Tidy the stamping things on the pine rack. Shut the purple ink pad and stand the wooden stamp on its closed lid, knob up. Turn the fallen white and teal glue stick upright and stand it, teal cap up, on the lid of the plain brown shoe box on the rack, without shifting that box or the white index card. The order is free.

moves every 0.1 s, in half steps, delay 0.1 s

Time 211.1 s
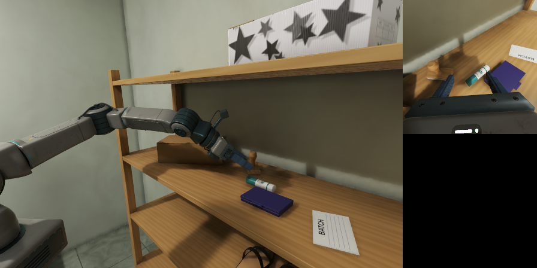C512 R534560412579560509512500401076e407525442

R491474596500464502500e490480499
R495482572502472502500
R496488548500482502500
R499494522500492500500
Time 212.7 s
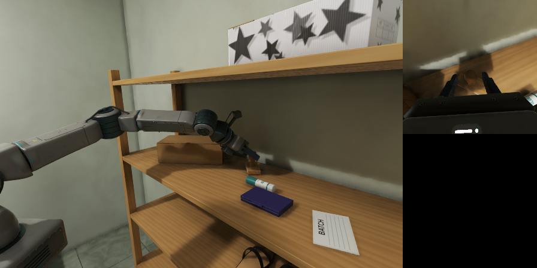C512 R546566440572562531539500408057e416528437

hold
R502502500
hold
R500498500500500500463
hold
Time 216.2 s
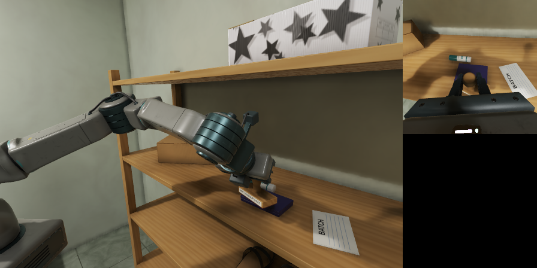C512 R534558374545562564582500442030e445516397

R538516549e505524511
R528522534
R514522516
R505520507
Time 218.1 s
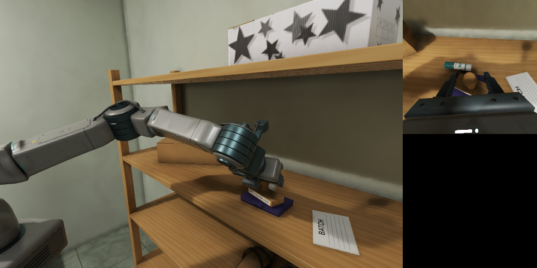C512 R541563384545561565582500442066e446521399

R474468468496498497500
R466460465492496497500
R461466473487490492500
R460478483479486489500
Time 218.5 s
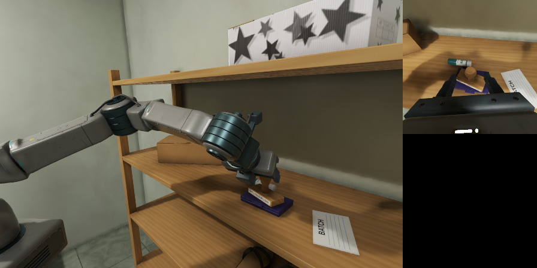C512 R536557378545563563583497444066e445517399

R459488493476482487500
R458492495472480484500
R458494495472480484500e477488533
R460498497470480484497e473482533
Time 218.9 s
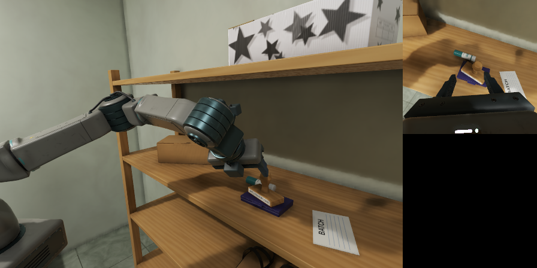C512 R528555375545569557588479457066e441516404

R465500505472480484497
R472510516472478484500
R484520530472478486500
R491530541470478486500
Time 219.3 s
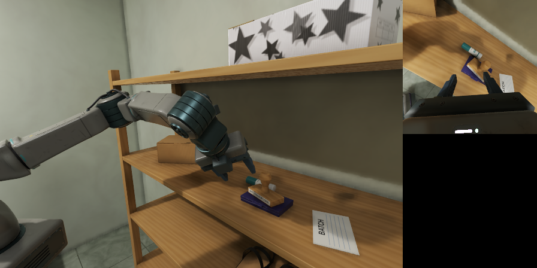C512 R522556377545574550589462476063e436514411

R496536548470478486500
R497536550472478486500
R499534550472480486500
R501532551472480486500e471548549
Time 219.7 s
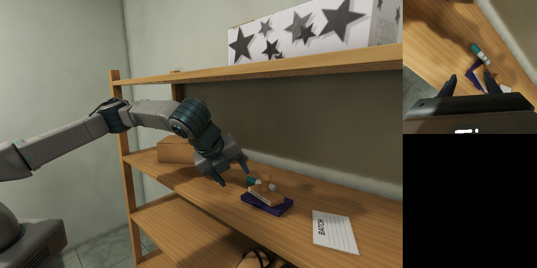C512 R521563387546579541587450498063e431520421

R503526551472478486500
R510516550471476488500
R518504549471478490500
R522498549469478490500
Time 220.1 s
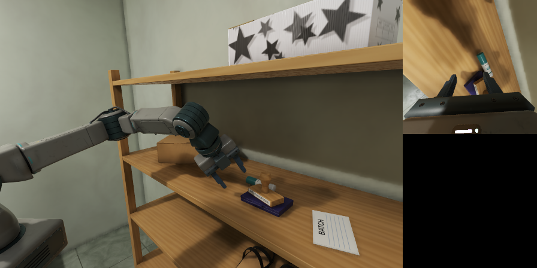C512 R522567397548582532580444522063e425529430

R524496550469478492500
R522494549471478492500
R522492545473480492500
R519494539475482493500
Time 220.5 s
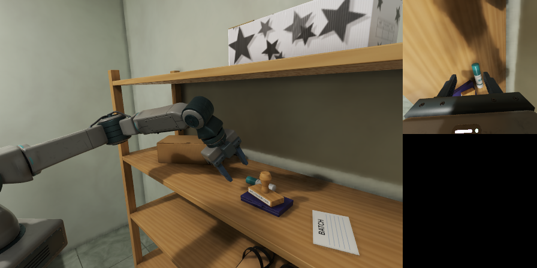C512 R526566407549584522572447545063e422534433

R516496528481486493500e497520506
R510498517488490496500e497518504
hold
hold
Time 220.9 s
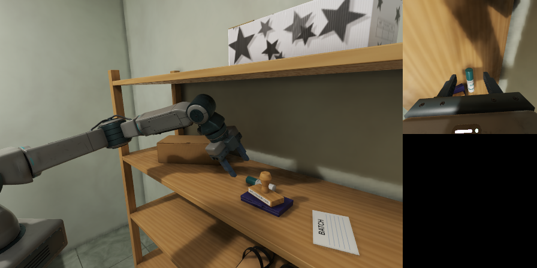C512 R529565412550585516565451558063e421538435

hold
hold
R504504499497500504500
R511508495493500509500
R521514491485500518500
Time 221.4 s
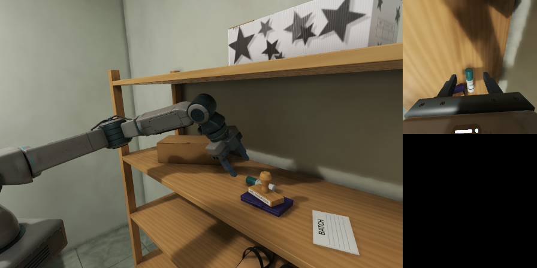C512 R529566412549586516566452558063e421538435

R526518487479502523479
R530520486476502527500
R530522486476500527500
R528522486478500525500
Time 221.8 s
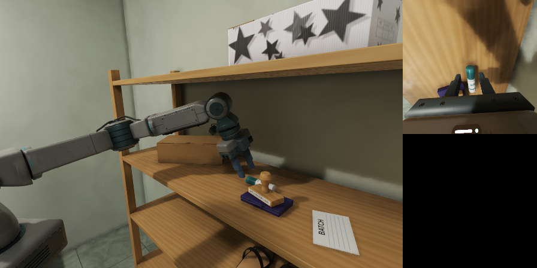C512 R535570410534594502572473563042e430538427

R524524487481500522500
R517528490488500515500
R513530494
R506526497500500502500
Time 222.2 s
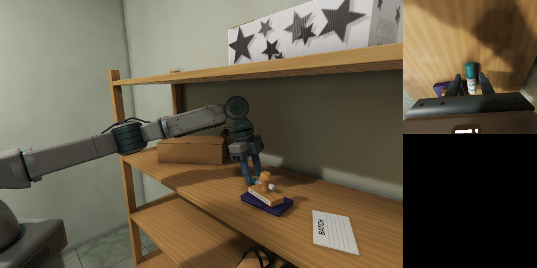C512 R540576407521597491575490565042e441538413

R504518501
R502510498
R502506500
hold
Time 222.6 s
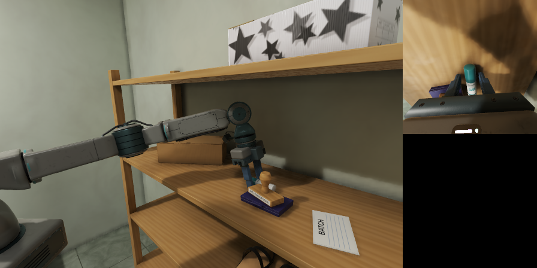C512 R540578407521597491575490565042e442539413

hold
hold
R500500500500500500478
hold
hold
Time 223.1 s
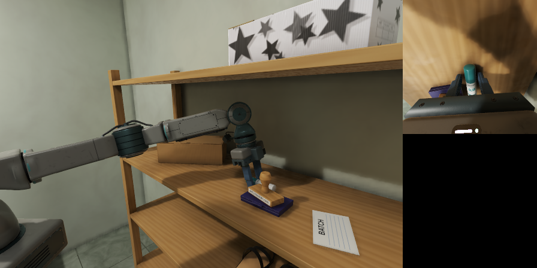C512 R540579407521597491575490565024e442539413

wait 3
R498490502
R493480505502502498500
R488470515509502493500
R483470524517504490500
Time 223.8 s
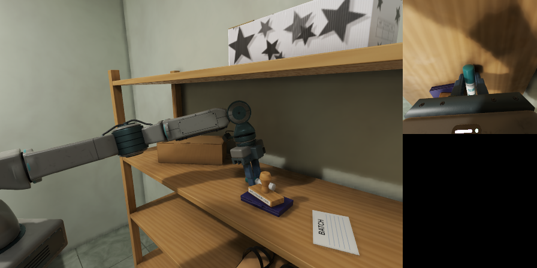C512 R539576407522597492575489565024e440538415

R481478536524506485500
R480486542530508484500e457498553
R478490545533508482500
R478490544535508480500
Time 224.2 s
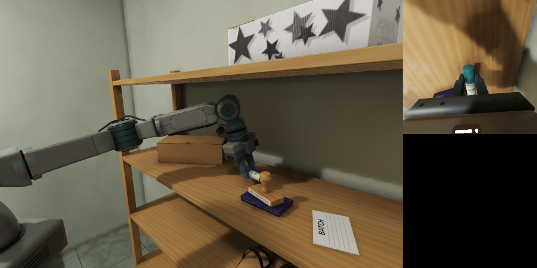C512 R536572415531595508576470558024e432537425

R478490544535508480500
R480488544535508480500
R480488544533508482500
R478488542533508480500
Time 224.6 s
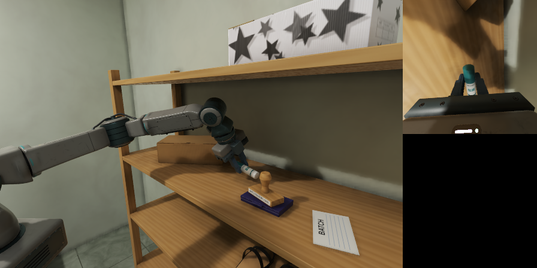C512 R532570422543586526574450545024e424535432

R478486542535508480500e451498536
R478484542535508480500
R478480544534508484500
R474470543536508487500
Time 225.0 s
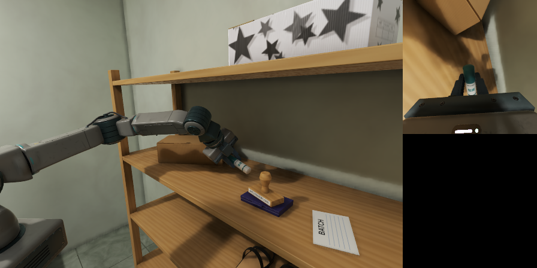C512 R527567432557570544567430524024e412533440

R472460541538506489500
R471450539540506491500
R471446539539504493500
R468444540539504493500
